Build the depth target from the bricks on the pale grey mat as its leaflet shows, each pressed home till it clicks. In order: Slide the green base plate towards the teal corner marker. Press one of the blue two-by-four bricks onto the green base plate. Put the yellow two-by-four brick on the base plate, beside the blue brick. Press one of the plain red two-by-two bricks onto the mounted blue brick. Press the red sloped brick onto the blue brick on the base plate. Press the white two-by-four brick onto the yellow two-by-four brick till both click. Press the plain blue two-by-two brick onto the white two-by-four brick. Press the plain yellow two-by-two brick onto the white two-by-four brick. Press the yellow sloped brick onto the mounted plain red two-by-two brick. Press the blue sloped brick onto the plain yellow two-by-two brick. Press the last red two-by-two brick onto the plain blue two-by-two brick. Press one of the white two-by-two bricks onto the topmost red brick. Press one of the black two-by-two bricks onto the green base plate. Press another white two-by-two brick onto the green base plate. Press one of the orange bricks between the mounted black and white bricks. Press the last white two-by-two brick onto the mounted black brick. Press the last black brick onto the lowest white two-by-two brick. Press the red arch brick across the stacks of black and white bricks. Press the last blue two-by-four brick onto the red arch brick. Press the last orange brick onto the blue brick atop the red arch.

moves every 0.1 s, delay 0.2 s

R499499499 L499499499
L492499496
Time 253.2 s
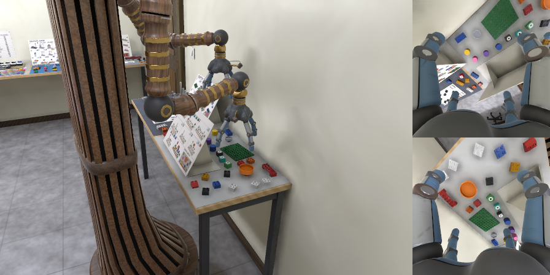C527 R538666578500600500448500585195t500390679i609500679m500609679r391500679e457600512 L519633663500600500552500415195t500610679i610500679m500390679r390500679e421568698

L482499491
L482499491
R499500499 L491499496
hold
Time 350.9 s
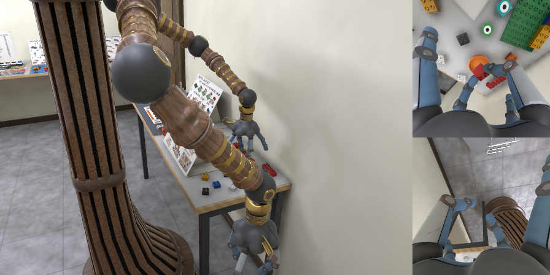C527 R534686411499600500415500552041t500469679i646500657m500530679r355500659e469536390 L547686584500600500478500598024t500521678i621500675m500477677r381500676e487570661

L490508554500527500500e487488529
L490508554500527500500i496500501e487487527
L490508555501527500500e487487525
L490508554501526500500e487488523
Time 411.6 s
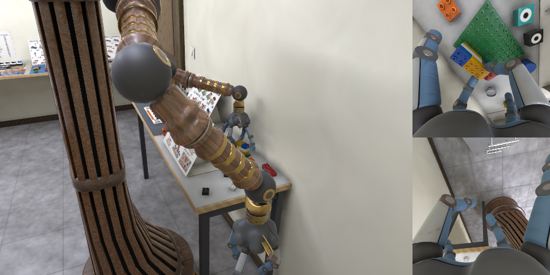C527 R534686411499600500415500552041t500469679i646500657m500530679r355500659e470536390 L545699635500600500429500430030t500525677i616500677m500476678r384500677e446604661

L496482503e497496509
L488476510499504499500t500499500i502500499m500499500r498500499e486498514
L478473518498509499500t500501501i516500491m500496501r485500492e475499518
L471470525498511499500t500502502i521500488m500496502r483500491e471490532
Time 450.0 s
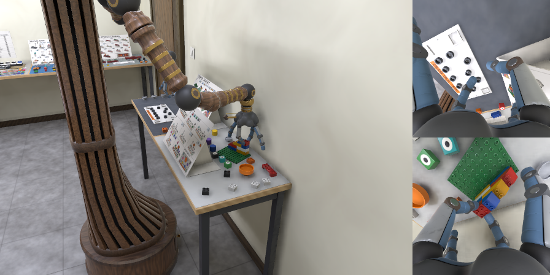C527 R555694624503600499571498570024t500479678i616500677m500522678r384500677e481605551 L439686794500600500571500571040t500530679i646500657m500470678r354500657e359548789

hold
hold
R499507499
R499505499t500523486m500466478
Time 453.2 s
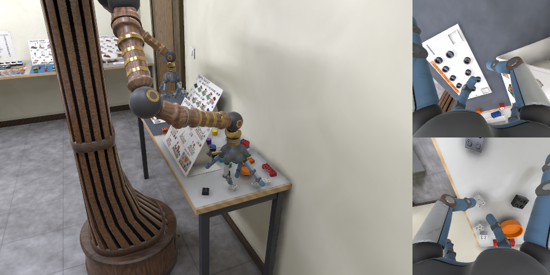C527 R532701544505600497556500583041t500470679i646500658m500530678r357500660e448589494 L439685794500600500571500571040t500530679i646500657m500470678r354500657e359548789

hold
hold
hold
R499507499
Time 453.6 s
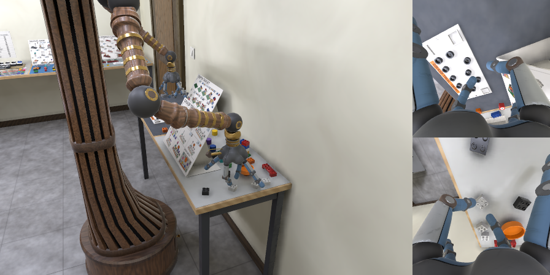C527 R532701543505600497556500583041t500470679i646500658m500530678r357500660e448589494 L439686794500600500571500571040t500530679i646500657m500470678r354500657e359548789

R498515500
R499517500
R499515499t500503500m500498501r497500498
R499511499t500505500m500496501
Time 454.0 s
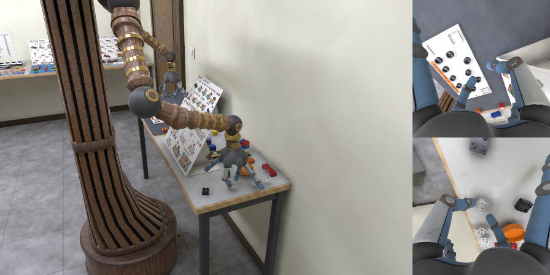C527 R532705544504600497556500583041t500470679i646500658m500530678r357500660e449591496 L439685794500600500571500571040t500530679i646500657m500470678r354500657e359548789

R499507500t500505500
Rt500505500m500494500
R499500499t500505500m500494499
Rt500505500m500494499
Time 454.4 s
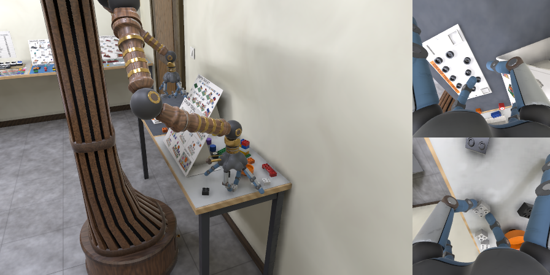C527 R532710544504600497556500583033t500475679i646500658m500527679r355500658e449592497 L439686794500600500571500571040t500530679i646500657m500470678r354500657e359548789

R499498499t500505497i499500501m500491495r501500501
R500491499t500517490i495500504m500474485r506500505
R500482499t500527481i493500506m500460471r508500506
R500471500t500531479i492500506m500457468r508500506e504486487
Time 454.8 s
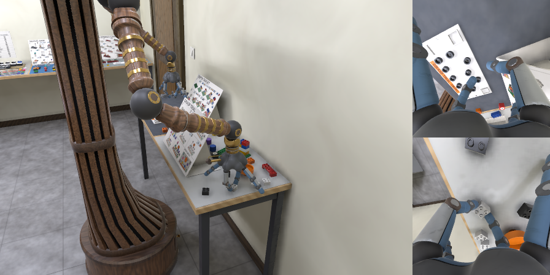C527 R532709544504600497556500583027t500477679i646500658m500524679r355500658e449591497 L439686794500600500571500571040t500530679i646500657m500470678r354500657e359548789

R500462503i492500506r508500506e513474481
R502454510t500529480i492500506m499457468r508500506e516474483
R505450519500501501500i492500505r508500505e515483491
R509455532500503501500i492500505r508500505e520494503
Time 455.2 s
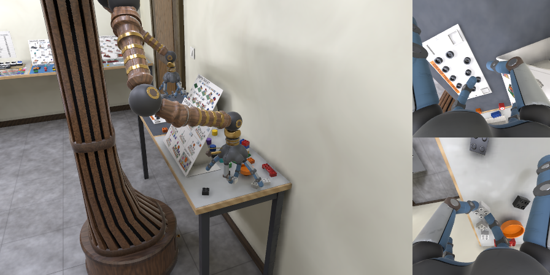C527 R532694545505600497556500583024t500479678i636500665m501523678r364500665e451582489 L439685794500600500571500571040t500530679i646500657m500470678r354500657e359548789

R512465542500503501500i492500505r508500505e527501513
R514478550501503501500i492500505r508500505e532509523
R516489554500504500500i491500505r509500505e535514531
R516497556500504500500i492500504r509500504e535516536
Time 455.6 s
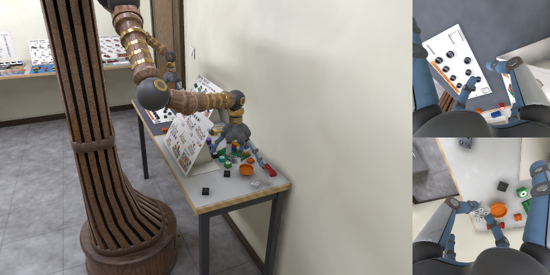C527 R536677560504600497559500581024t500479677i627500671m500523678r374500672e462582494 L439685794500600500571500571040t500530679i646500657m500470678r354500657e359548789

R515501556500503500500e534515539
R515502556500503499500i495500502r504500502e532513542
R515502556500504499500e531511543
R515502555501504499500e529510545
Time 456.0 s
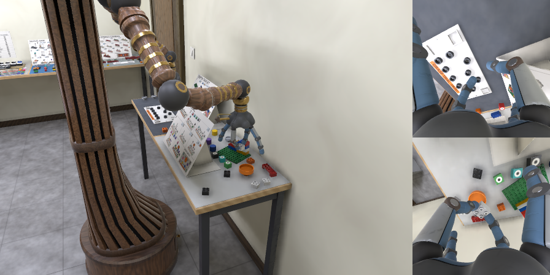C527 R544676585503600496563501577024t500479677i618500676m500523678r383500676e477588511 L439686794500600500571500571040t500530679i646500657m500470678r354500657e359548789

R515503554501503499500e523514549
R514505550501503499500
R511508544500503499500
R509510534500502498500
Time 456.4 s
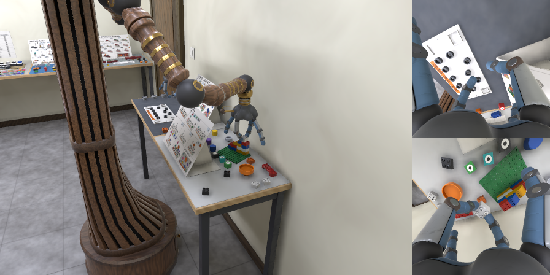C527 R551677610503600496568501574024t500479677i616500677m500523678r384500677e488593532 L439686794500600500571500571040t500530679i646500657m500470678r354500657e359548789

R507512524501502498500
R504512512
R502511503
R500508499
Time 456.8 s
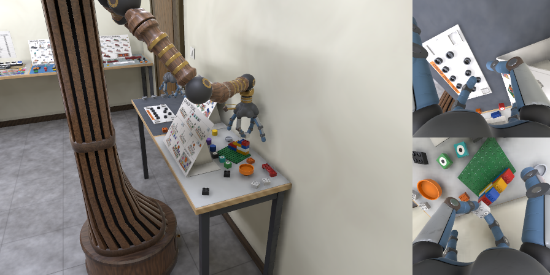C527 R555682624503600496571501571024t500479677i616500677m500523678r384500677e493594543 L439686794500600500571500571040t500530679i646500657m500470678r354500657e359548789

R500505498
R500502498
hold
hold
